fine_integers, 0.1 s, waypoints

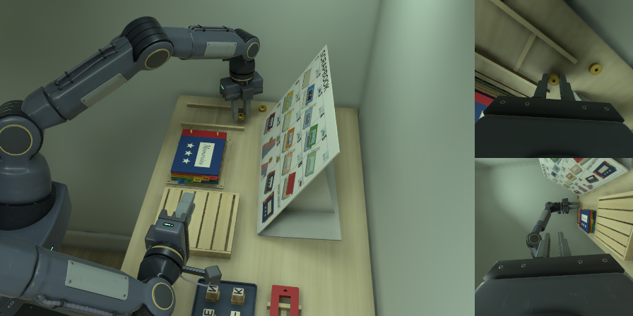R 493 113 216, -8 100 0, 0 0 -100, 15. L 432 658 26, 0 -1 -100, 75 66 -1, 23. Base. Camera 784 -551 966, -21 72 -66, 95 30 2
49295,11296,21579,-15735,-627,606,1511,43246,65762,2550,-12990,-28586,115,2268,0,0,0

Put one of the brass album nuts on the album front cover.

49221,11334,21579,-15717,-645,585,1511,42959,65376,5920,-12998,-28596,-58,23,12,-1,-11
